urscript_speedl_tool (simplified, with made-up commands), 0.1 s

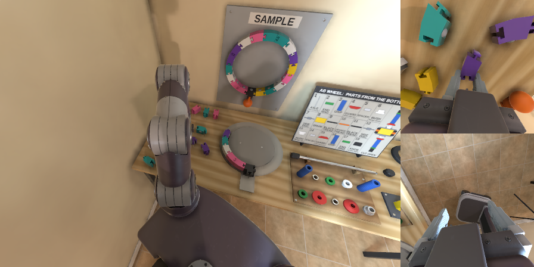R 457 660 -123, 0 100 0, -25 0 -97, 94. L -80 739 500, 0 100 1, 2 1 -100, 32. Base. Head 40 54. Camera 1495, 0 81 59, 100 0 0

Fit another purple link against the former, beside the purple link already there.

right: speedl(in_tool([0.000, 0.000, 0.000, 0.00, 0.00, 0.00]), a=5)
right: rq_move(0)
left: speedl(in_tool([0.001, -0.001, -0.110, 0.00, 0.00, 0.00]), a=5)
left: rq_move(254)
set_base([0.000, 0.000, 0.00])
set_head([0.00, 0.00])
